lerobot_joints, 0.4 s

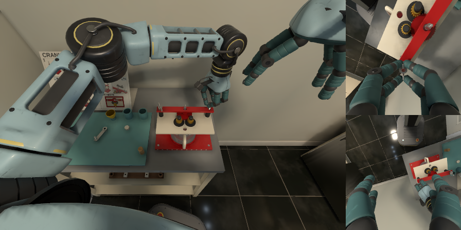R joints 152 29 -120 94 -38 94 142, 403 -120 420, 0 0 -100, 0 100 0, 112, tips 19 -66 131, 19 66 131, -19 66 131, -19 -66 131. L joints 107 7 -105 69 -70 83 106, 523 -9 207, 1 -2 -100, 68 73 -1, 0, tips 19 7 131, 19 -8 131, -19 -7 130, -19 7 130. Torso joints 732. Base. Camera 127 22 586, 60 19 -78, 30 -95 0
{"right_j1.pos": 152.0, "right_j2.pos": 28.7, "right_j3.pos": -120.3, "right_j4.pos": 93.8, "right_j5.pos": -38.4, "right_j6.pos": 94.5, "right_j7.pos": 142.2, "right_grip.pos": 100, "right_thumb_x.pos": 18.6, "right_thumb_y.pos": -65.9, "right_thumb_z.pos": 131.1, "right_index_x.pos": 18.6, "right_index_y.pos": 65.7, "right_index_z.pos": 131.2, "right_middle_x.pos": -18.6, "right_middle_y.pos": 65.7, "right_middle_z.pos": 131.2, "right_ring_x.pos": -18.6, "right_ring_y.pos": -65.7, "right_ring_z.pos": 131.2, "left_j1.pos": 106.6, "left_j2.pos": 6.8, "left_j3.pos": -105.4, "left_j4.pos": 68.7, "left_j5.pos": -69.8, "left_j6.pos": 82.6, "left_j7.pos": 105.7, "left_grip.pos": 0, "left_thumb_x.pos": 18.7, "left_thumb_y.pos": 6.9, "left_thumb_z.pos": 130.5, "left_index_x.pos": 18.6, "left_index_y.pos": -7.8, "left_index_z.pos": 130.5, "left_middle_x.pos": -18.6, "left_middle_y.pos": -7.3, "left_middle_z.pos": 130.2, "left_ring_x.pos": -18.6, "left_ring_y.pos": 7.2, "left_ring_z.pos": 130.4, "t1.pos": 731.7, "forward.pos": 0.0, "left.pos": 0.0, "turn_left.pos": 0.0}

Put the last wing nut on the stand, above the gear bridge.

{"right_j1.pos": 152.0, "right_j2.pos": 28.7, "right_j3.pos": -120.2, "right_j4.pos": 93.9, "right_j5.pos": -38.4, "right_j6.pos": 94.4, "right_j7.pos": 142.3, "right_grip.pos": 100, "right_thumb_x.pos": 18.6, "right_thumb_y.pos": -65.8, "right_thumb_z.pos": 131.2, "right_index_x.pos": 18.6, "right_index_y.pos": 65.7, "right_index_z.pos": 131.2, "right_middle_x.pos": -18.6, "right_middle_y.pos": 65.7, "right_middle_z.pos": 131.2, "right_ring_x.pos": -18.6, "right_ring_y.pos": -65.7, "right_ring_z.pos": 131.2, "left_j1.pos": 106.6, "left_j2.pos": 7.3, "left_j3.pos": -105.5, "left_j4.pos": 69.5, "left_j5.pos": -69.8, "left_j6.pos": 82.4, "left_j7.pos": 106.0, "left_grip.pos": 0, "left_thumb_x.pos": 18.6, "left_thumb_y.pos": -3.0, "left_thumb_z.pos": 125.7, "left_index_x.pos": 18.6, "left_index_y.pos": 7.4, "left_index_z.pos": 122.8, "left_middle_x.pos": -18.6, "left_middle_y.pos": 7.7, "left_middle_z.pos": 123.3, "left_ring_x.pos": -18.6, "left_ring_y.pos": -7.6, "left_ring_z.pos": 123.0, "t1.pos": 731.8, "forward.pos": 0.2, "left.pos": 0.1, "turn_left.pos": 0.0}
